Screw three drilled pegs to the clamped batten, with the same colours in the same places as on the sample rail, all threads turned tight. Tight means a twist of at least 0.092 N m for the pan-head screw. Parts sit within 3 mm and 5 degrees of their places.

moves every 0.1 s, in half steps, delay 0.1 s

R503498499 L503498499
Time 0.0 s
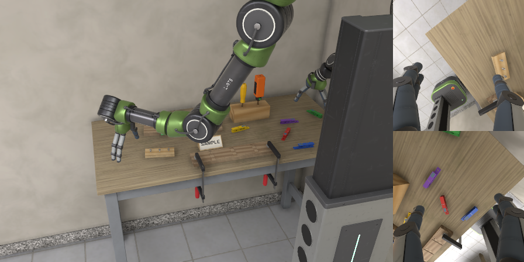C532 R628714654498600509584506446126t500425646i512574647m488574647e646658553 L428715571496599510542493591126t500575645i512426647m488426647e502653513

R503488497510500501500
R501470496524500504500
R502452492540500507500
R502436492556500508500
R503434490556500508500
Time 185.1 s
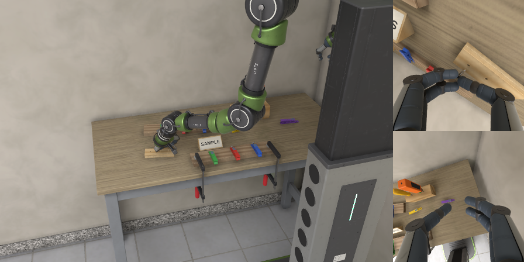C532 R640665671492587549600506506025t500478645i512520646m488521646e657663571 L464746620509571570417545466000t500507629i512491631m488495629e538662543

hold
hold
hold
hold
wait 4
L502500501
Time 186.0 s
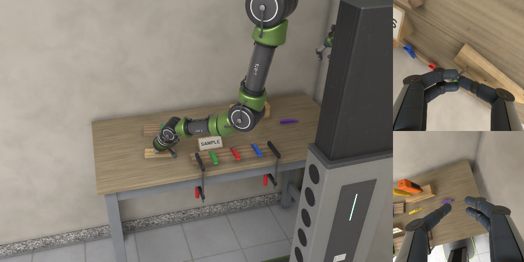C532 R640665671492587549600506506025t500478645i512520646m488521646e657663571 L463747619509564576418548469000t500507629i512491631m488495629e539662542

L501504503
L501504503
L501506503
L502504501
hold
L501502498
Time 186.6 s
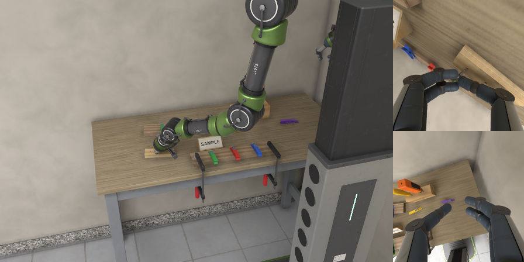C532 R640665671492587549600506506025t500478645i512520646m488521646e657663571 L464748620509564576418548469000t500507629i512491631m488495629e538662543

L501502496
hold
L502502494
hold
L500500494
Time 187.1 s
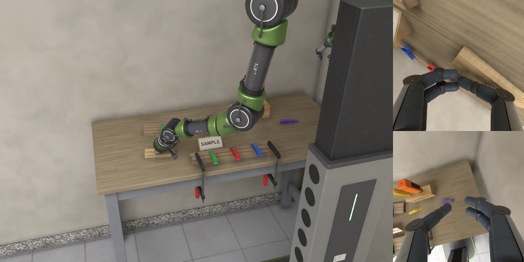C532 R640665671492587549600506506025t500478645i512520646m488521646e657663571 L464748620509564576418548469000t500507629i512491631m488495629e538662543

hold
L500500496
L501500496
L501500496
hold
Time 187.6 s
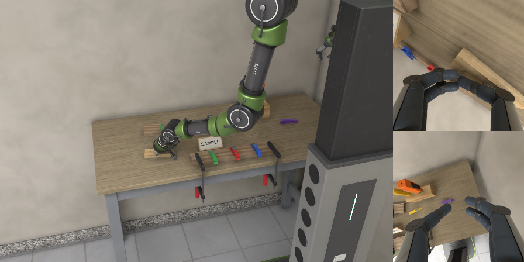C532 R640665671492587549600506506025t500478645i512520646m488521646e657663571 L464749619509564576418548469000t500507629i512491631m488495629e538662543

hold
Li500506496
hold
hold
hold
hold
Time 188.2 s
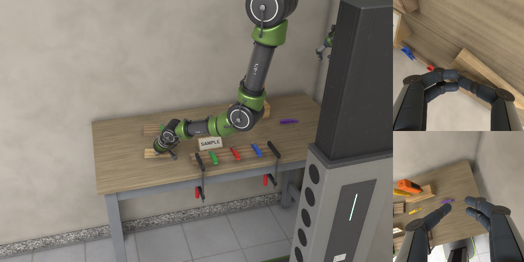C532 R640665671492587549600506506025t500478645i512520646m488521646e657663571 L464749619509564576418548469000t500507629i512491631m488495629e538662543

L501498496504502501500
L500498496506504502500
L501500496507504503500
L501500498509504503500
L501500496509504503500
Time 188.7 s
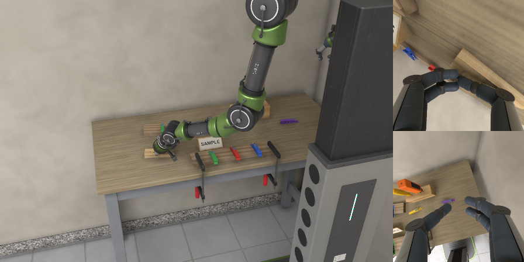C532 R640665671492587549600506506025t500478645i512520646m488521646e657663571 L464749619510562578417548472000t500507629i512491631m488495629e538662543

L501500496509504503500
L501500496509504503500
L501500496509504503500
L501498498509502503500
L501500498509502503500
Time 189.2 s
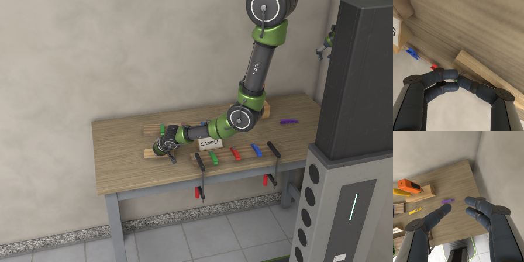C532 R640665671492587549600506506025t500478645i512520646m488521646e657663571 L464749618511557581415547478000t500507629i512491631m488495629e537662542

L501500496509504503500
L501500496509504503500
L501498496509504503500
L501500498509502503500t500500501i500504497
L501498498507502503500i500503498m500499501
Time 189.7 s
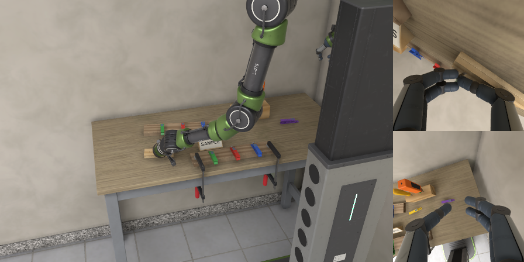C532 R640665671492587549600506506025t500478645i512520646m488521646e657663571 L464749618511552585413547483000t500507629i512491631m488495629e537662542

hold
Li500504497
hold
hold
hold
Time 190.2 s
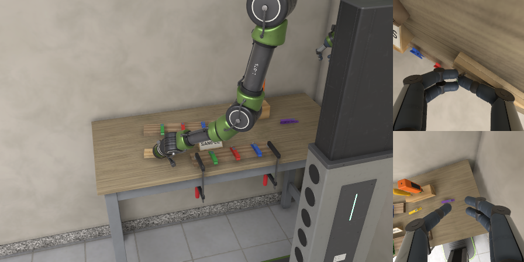C532 R640665671492587549600506506025t500478645i512520646m488521646e657663571 L464749618511550586413546485000t500508630i512491631m488494630e536662542

Lt500499499
hold
hold
L501496498
L501492498
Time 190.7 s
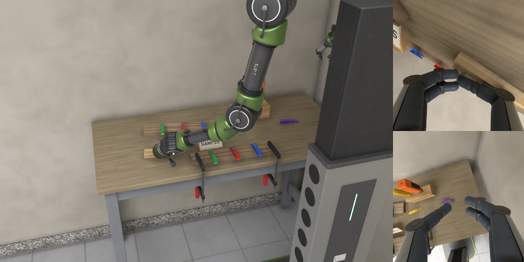C532 R640665671492587549600506506025t500478645i512520646m488521646e657663571 L464749618511550586413546485000t500508629i512491631m488494630e536662542

L501488498498498499500t500499500i500505497
L502486501493494497500
L501486503485488494500m500501499
L500486504479480492500
L500488506473476492500
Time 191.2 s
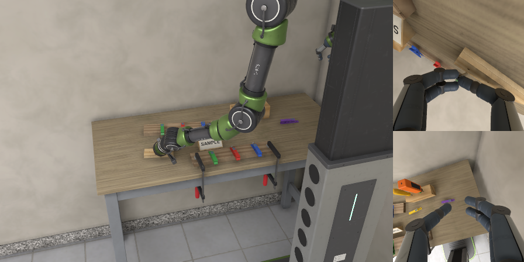C532 R640665671492587549600506506025t500478645i512520646m488521646e657663571 L464747618509554584414547479000t500508629i512492631m488494630e539662541

L497488507473472492500t500498499
L493488506473472492500
L494488504475476493500
L496492500482484496500
hold
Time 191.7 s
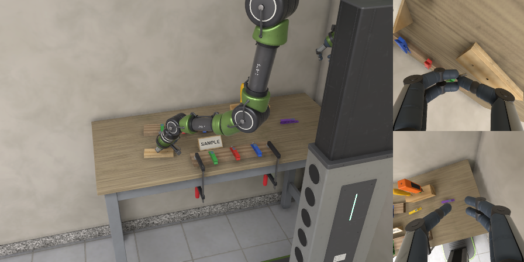C532 R640665671492587549600506506025t500478645i512520646m488521646e657663571 L463745620499569573423546455000t500507629i512492631m488495629e542663541

L499498497
L500498500500498500500
hold
L501498498
L501498498
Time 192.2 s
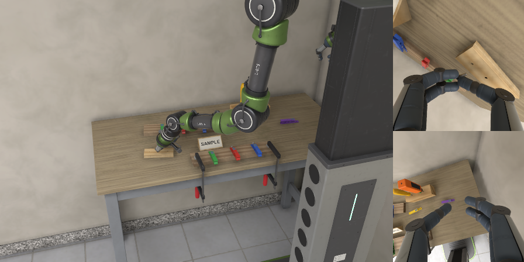C532 R640665671492587549600506506025t500478645i512520646m488521646e657663571 L463745620497571571425545452000t500507629i512492631m488495629e542663542

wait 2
L500490500489506502500
L497480501477512504500
L497472503469518508500
L495472502465520508500
L496472505465522508500
L496472505463522508500
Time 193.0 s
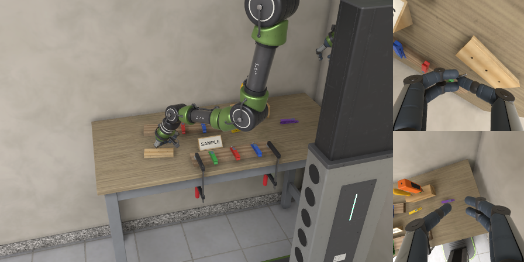C532 R640665671492587549600506506025t500478645i512520646m488521646e657663571 L462741620500580559419535453000t500507629i512492631m488495629e540662543

L496470505463522508500
L497470503463520508500
L497472503463520508500
L497472503465520508500
L497474503465520508500
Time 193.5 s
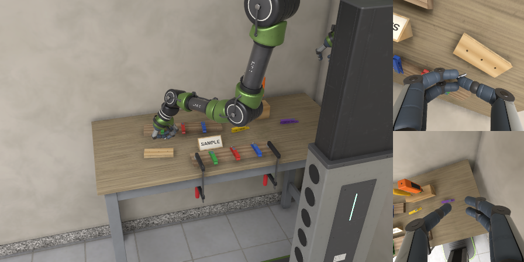C532 R640665671492587549600506506025t500478645i512520646m488521646e657663571 L461736621502593536411518459000t500507629i512492631m488495629e536661549

L499476504469518508500
L499482502479512505500
hold
L501496498496502500500
hold
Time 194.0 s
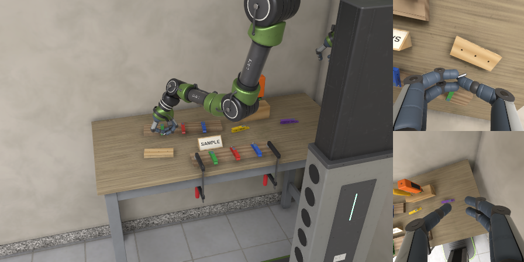C532 R640665671492587549600506506025t500478645i512520646m488521646e657663571 L461732621501599517406507467000t500507629i512492631m488495629e534660554

hold
hold
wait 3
R501504498 L501502498
R501516498e499518502 L501516498e499518502
R501534498e499536502 L501534498e499536502
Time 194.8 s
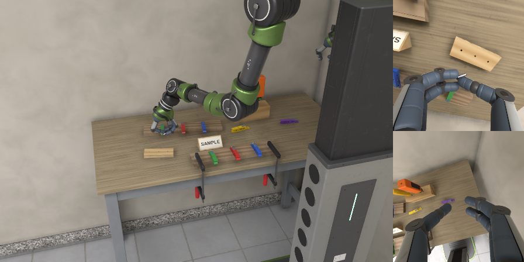C532 R640666671492587549600506506025t500478645i512520646m488521646e657663571 L461732621501599516406506467000t500507629i512492631m488495629e533660554

R501552498e500550500 L501552498e499550502
R501558498e501554498 L501558498e499554502
R503558499e501554498 L500556500e499554502
R503546497e500554504 L501544498e500554500
Re500536506 L501526498
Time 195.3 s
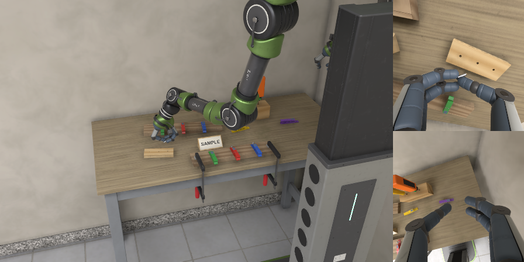C532 R640677671492587549600506506025t500478645i512520646m488521646e657672571 L461743621501599516406506467000t500507629i512492631m488495629e533669554

R501510498
hold
hold
hold
L503504499
L503510499
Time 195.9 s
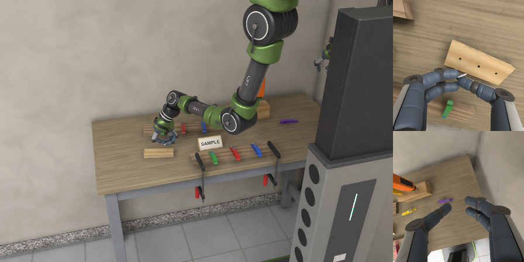C532 R640679671492587549600506506025t500478645i512520646m488521646e657677571 L461746621501599516406506467000t500507629i512492631m488495629e533674554

L503514499
L501516498
L501516498
L501514498
L501510498
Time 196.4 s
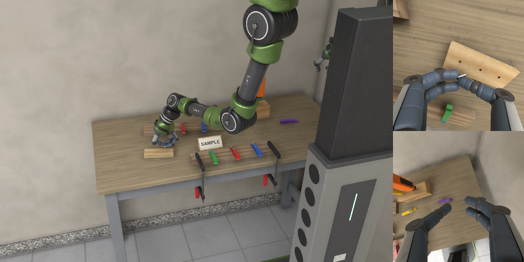C532 R640679671492587549600506506025t500478645i512520646m488521646e657677571 L461749621501599516406506467000t500507629i512492631m488495629e533673555

hold
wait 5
L501500498
L501502498
L501504498
L501504496
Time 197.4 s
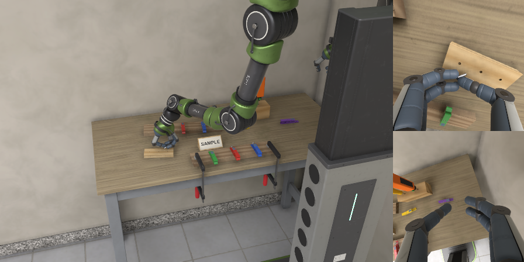C532 R640679671492587549600506506025t500478645i512520646m488521646e657677571 L461750621501599516406506467000t500507629i512492631m488495629e533673555

hold
hold
hold
hold
Lt500499500i500503498
Lt500500501i500501500
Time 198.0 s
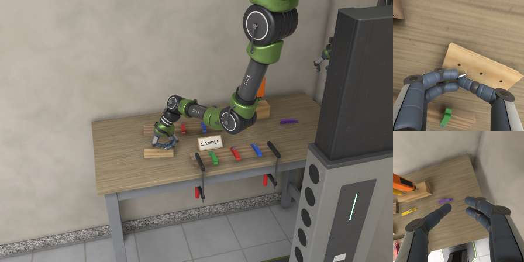C532 R640679671492587549600506506025t500478645i512520646m488521646e657677571 L461751621501599516406506467000t500507629i512492631m488495629e533673555

Lt500502500i500498500m500498500
Lt500503500i500497500m500497500
Lt500504499i500496499m500495500
Lt500507500i500494500m500492501
Lt500506500i500495500
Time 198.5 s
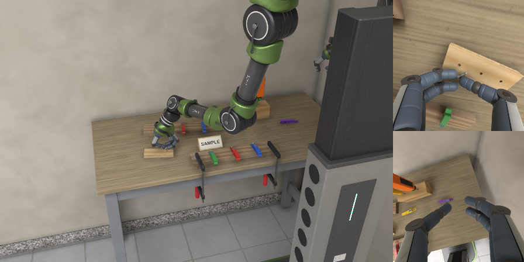C532 R640679671492587549600506506025t500478645i512520646m488521646e657677571 L461751621501599516406506467003t500511629i512489631m488491629e533673555

Lt500505501m500495501
Lm500497501
hold
hold
Lt500501500
hold
hold
Lt500501500
hold
hold
Lt500501501
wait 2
L503498499
L502496501499500502500
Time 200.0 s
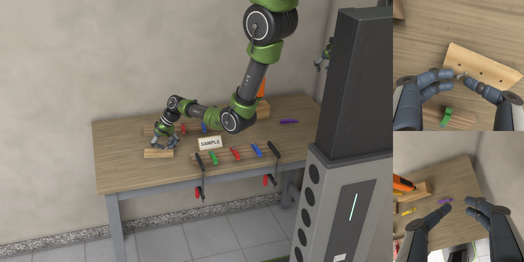C532 R640679671492587549600506506025t500478645i512520646m488521646e657677571 L461751621501599516406506467015t500517630i512484631m488485631e533673555

L500496500491504501500
L500496500482508502500
L499498502476512502500t500499500
L501500503471514502500
L501500503471514502500
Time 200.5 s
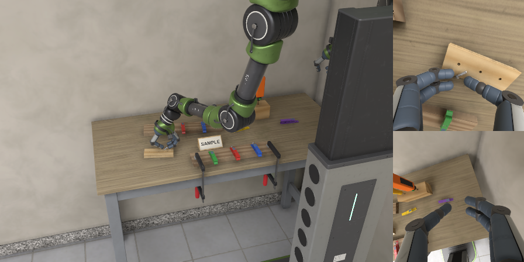C532 R640679671492587549600506506025t500478645i512520646m488521646e657677571 L461751621501600508405503470015t500517630i512484631m488485631e531672557

L502500501471514502500
L502500501471514502500
L502500501471514502500
L502498501471514502500
L502498501471512502500
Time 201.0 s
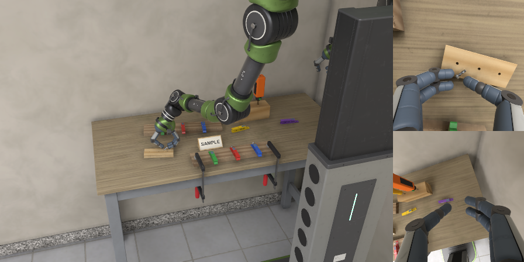C532 R640679671492587549600506506025t500478645i512520646m488521646e657677571 L461751621499599487402496480014t500517630i512484631m488485631e528669565

L502500501471512502500
L499500502471514502500
L500500500471514502500
L502500501473512503500
L503500499480508501500
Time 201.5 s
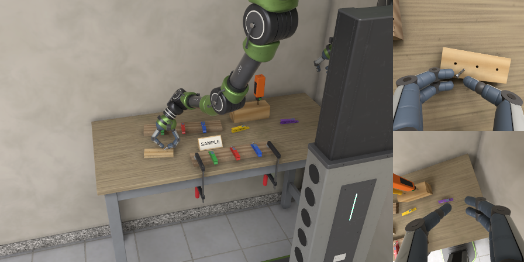C532 R640679671492587549600506506025t500478645i512520646m488521646e657677571 L461751621495594467401492491014t500517630i512484631m488485631e524664575

hold
L501498498
R501498496
hold
hold
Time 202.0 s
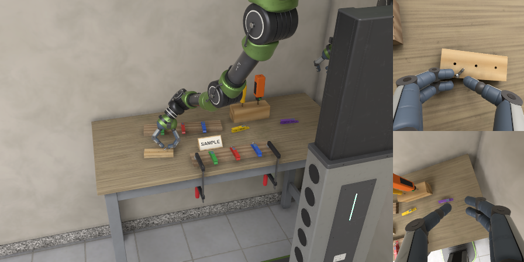C532 R640679671492587549600506506025t500478645i512520646m488521646e657677571 L461752621493591459401491495014t500516630i512484631m488485631e522661580

hold
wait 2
L501498496501502503500
L502498494500504504500
L502498494500506504500
L502500494500506504500
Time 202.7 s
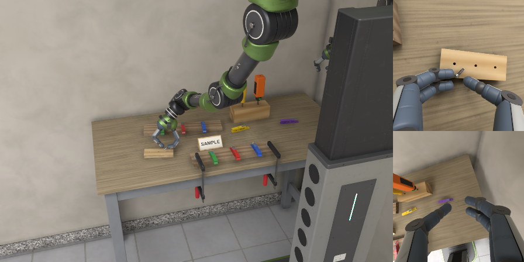C532 R640679671492587549600506506025t500478645i512520646m488521646e657677571 L461752620492591459401489496014t500517630i512484631m488485631e523662579

hold
L501500496
hold
Lt500500499
hold
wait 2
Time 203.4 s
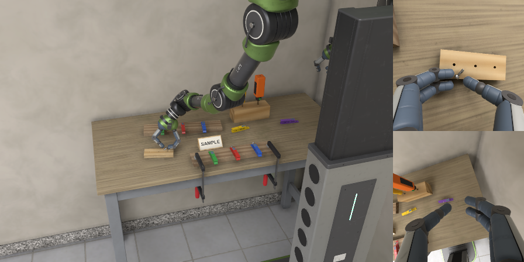C532 R640679671492587549600506506025t500478645i512520646m488521646e657677571 L461752620489591460401488499014t500516629i512484631m488485631e525663577

hold
hold
hold
L501498496t500500501
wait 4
Lt500496500i500505500m500504500
Lt500495500m500505500
Lt500495500i500506500m500505500
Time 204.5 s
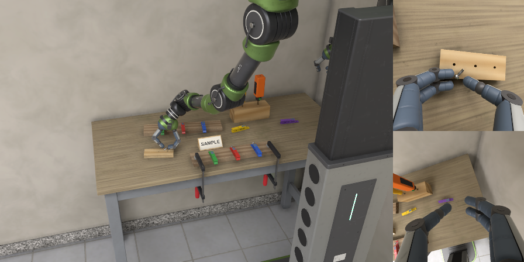C532 R640679671492587549600506506025t500478645i512520646m488521646e657677571 L461752620489591460401488499013t500516630i512485631m488485631e525663577

Lt500495500i500506500m500505500
Lt500495500i500506500m500505500
Lt500495500i500506499m500505500
Lt500499500i500501499m500501500
Lt500499498i500501498m500500499
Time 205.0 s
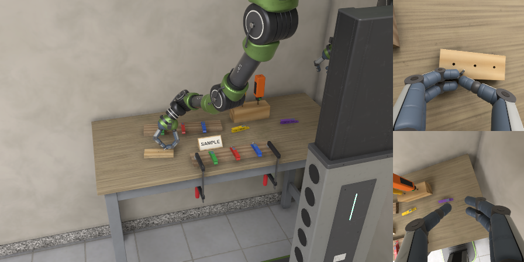C532 R640679671492587549600506506025t500478645i512520646m488521646e657677571 L461752620489591460401488499000t500509630i512493631m488493631e525663577

Lt500498498i500502498m500500499
hold
Lt500497499m500502499
hold
hold
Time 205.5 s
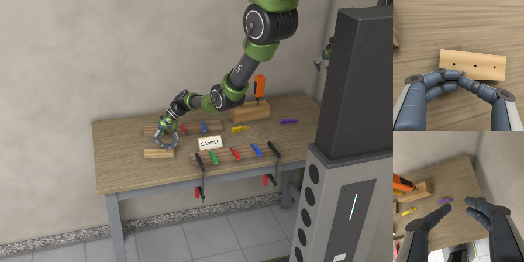C532 R640679671492587549600506506025t500478645i512520646m488521646e657677571 L461752620489591460401488499000t500508628i512493630m488493630e525663577

L501498498i500503499
L501496498
L501494498
L501492498
L501492498i500501500
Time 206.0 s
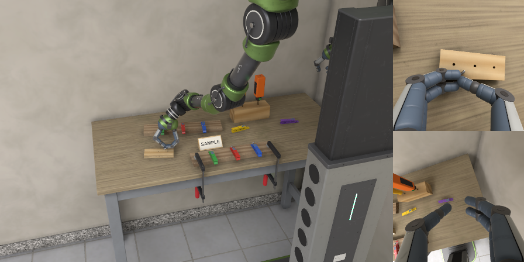C532 R640679671492587549600506506025t500478645i512520646m488521646e657677571 L461751620489591460401488499000t500506628i512495629m488495629e525664577

L501490498t500500501
hold
hold
Lt500499499i500501500m500501500
hold
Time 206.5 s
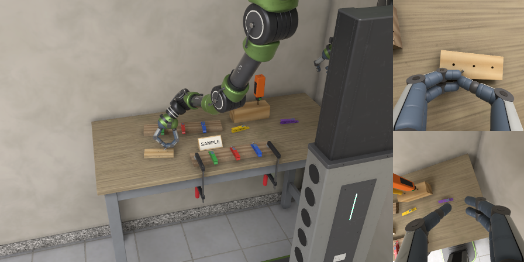C532 R640679671492587549600506506025t500478645i512520646m488521646e657677571 L461750620489591460401488499000t500506629i512496630m488495629e525664576

Lt500498499i500502500
Lt500498499m500501500
Lt500499500i500501500
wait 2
Lt500501500i500499500m500499500
Lt500504500i500495500m500495500
Lt500509501i500490501m500491501
Lt500510501i500489501m500490501
hold
